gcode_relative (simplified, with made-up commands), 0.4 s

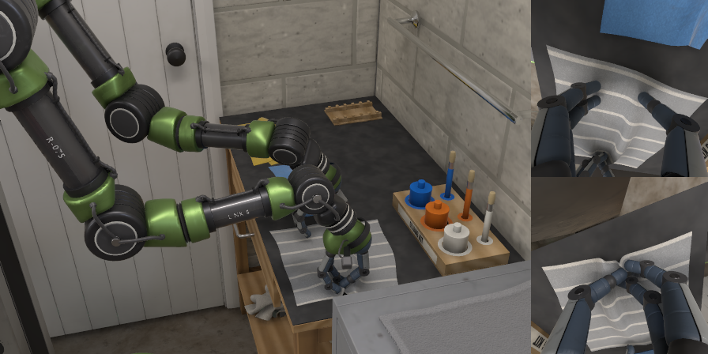R 598 -238 816, -2 0 -100, -97 25 2, 0, tips 0 2 142, 12 15 143, -12 -2 145. L 605 -53 827, -2 0 -100, 99 11 -2, 52, tips 0 35 145, 12 -34 146, -12 -34 147. Base. Camera 277 -1118 1649, 17 83 -53, 97 -22 -5

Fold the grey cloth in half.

T2 G91 G1 X0.1 Y-1.8 Z-2.1 A0.0 B0.1 C1.4 S52.1
